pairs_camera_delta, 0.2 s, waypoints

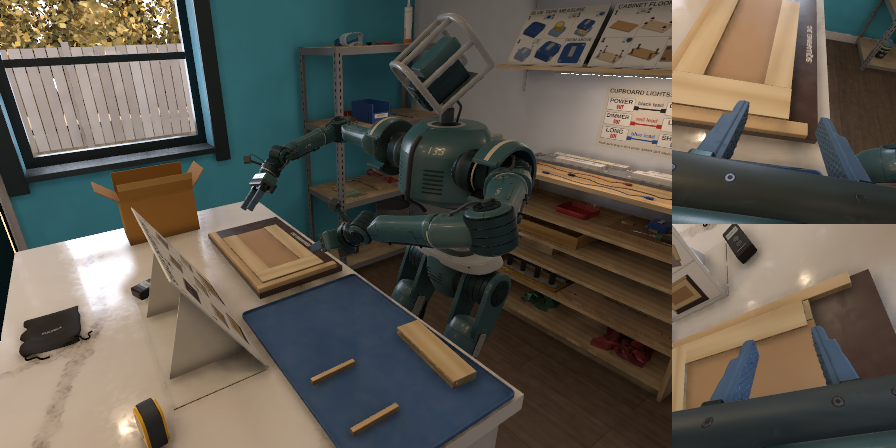R -290 -58 1395, -48 85 -22, -51 -6 86, 54. L -23 58 1149, -44 24 87, 86 -17 48, 68. Base. Camera 626, -3 -92 -40

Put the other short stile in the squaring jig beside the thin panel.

R: position x=+0 y=+0 z=+0 rotation rx=+0.0 ry=+0.0 rz=+0.0 | L: position x=+30 y=+18 z=-40 rotation rx=+1.7 ry=+1.0 rz=-1.2 | base forward=+0 left=+0 turn_left=+0.0
